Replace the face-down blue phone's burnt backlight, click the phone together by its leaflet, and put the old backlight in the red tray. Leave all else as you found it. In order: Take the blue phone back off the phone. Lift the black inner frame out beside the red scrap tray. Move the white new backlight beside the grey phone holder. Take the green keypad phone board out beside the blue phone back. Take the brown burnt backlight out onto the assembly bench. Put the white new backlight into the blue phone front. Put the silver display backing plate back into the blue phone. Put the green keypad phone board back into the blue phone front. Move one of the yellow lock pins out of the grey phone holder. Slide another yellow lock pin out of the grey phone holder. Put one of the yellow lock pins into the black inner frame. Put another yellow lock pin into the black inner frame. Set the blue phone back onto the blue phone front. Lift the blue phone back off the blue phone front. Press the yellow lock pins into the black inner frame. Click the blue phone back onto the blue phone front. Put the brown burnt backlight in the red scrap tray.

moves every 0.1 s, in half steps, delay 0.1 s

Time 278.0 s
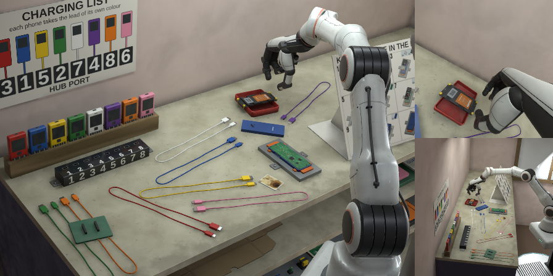C534 R579762720499600501452499588046t524525673i525616678m507570641r486557594l470555584e608678591

Rt497470498i507517498m502557520
Rt497488497i504507498m503531502
Rm502516500
Ri501504499m501509500
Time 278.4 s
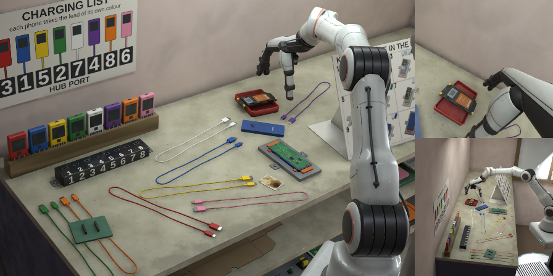C534 R579762720499600501452499588136t522485675i533647678m508643678r486557594l470555584e608678591

hold
Rt500506502i500499501m500499500
Rt500512502i500493501m500493500
Rt500516501i500489501m500488500
